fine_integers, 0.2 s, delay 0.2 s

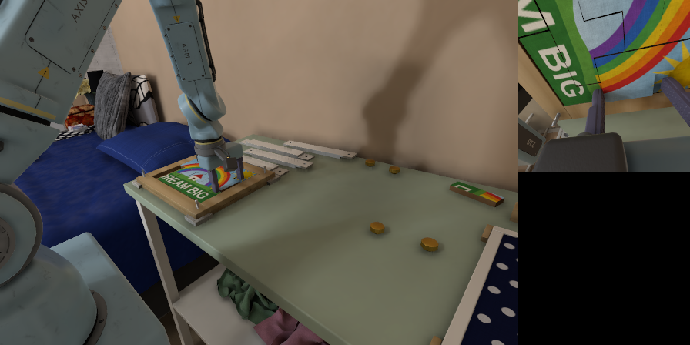R 449 139 33, 0 0 -100, 100 2 0, 68. Base. Camera 119 -381 341, 60 67 -42, 71 -70 -10
44943,13935,3339,21955,22450,-4,6809,0,0,0

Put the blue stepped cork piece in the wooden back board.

44946,13934,4113,21949,22449,-3,6841,-10,1,0
